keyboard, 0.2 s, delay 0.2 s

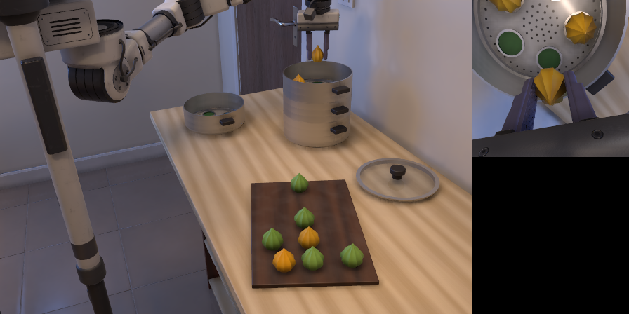R 206 424 1338, 1 100 0, -98 1 18, 32. Base. Camera 644, -3 48 87, 100 6 0

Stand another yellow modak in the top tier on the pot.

> d1 f29 x2
